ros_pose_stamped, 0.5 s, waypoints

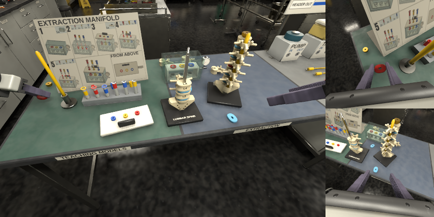R 473 -292 183, 55 29 -78, 48 -88 1, 75. L 573 555 43, 57 -4 -82, -7 -100 0, 43. Base. Head 5 46. Camera 150 7 444, 69 6 -72, 9 -100 0
right_pose: {position: {x: 0.4727, y: -0.2915, z: 0.1832}, orientation: {x: -0.915, y: -0.234, z: -0.319, w: 0.079}}
right_gripper: {position: 0.0752}
left_pose: {position: {x: 0.5730, y: 0.5548, z: 0.0430}, orientation: {x: 0.953, y: -0.032, z: 0.301, w: 0.009}}
left_gripper: {position: 0.0426}
base: {forward: 0.0000, left: 0.0000, turn_left: 0.000}
head: {pan: 0.088, tilt: 0.806}

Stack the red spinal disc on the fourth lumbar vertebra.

right_pose: {position: {x: 0.4724, y: -0.2917, z: 0.1833}, orientation: {x: -0.915, y: -0.234, z: -0.319, w: 0.079}}
left_pose: {position: {x: 0.5095, y: 0.4484, z: 0.1460}, orientation: {x: 0.956, y: 0.004, z: 0.295, w: 0.002}}
left_gripper: {position: 0.0327}
